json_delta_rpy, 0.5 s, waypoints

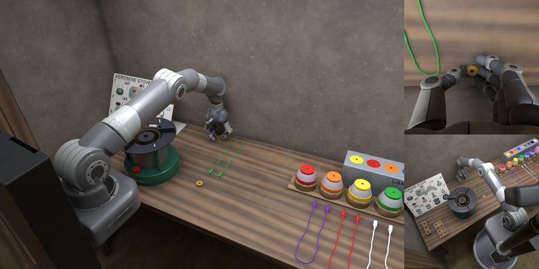R 803 49 824, 4 0 -100, -2 100 0, 23, tips 0 -22 175, 30 16 177, 0 23 178, -30 18 177. Base. Camera -260 -678 1764, 64 50 -58, 57 -82 -8

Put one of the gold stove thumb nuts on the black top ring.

{"arm": {"position": {"x": -19.5, "y": 14.6, "z": 46.2}, "rotation": {"roll": 0.3, "pitch": 0.6, "yaw": 8.3}, "grip": 0.05, "thumb": {"thumb_x": 0.0, "thumb_y": 4.6, "thumb_z": -1.0}, "index": {"index_x": 0.0, "index_y": -0.7, "index_z": 0.2}, "middle": {"middle_x": 0.0, "middle_y": -7.9, "middle_z": -2.2}, "ring": {"ring_x": 0.0, "ring_y": 0.2, "ring_z": -0.1}}}
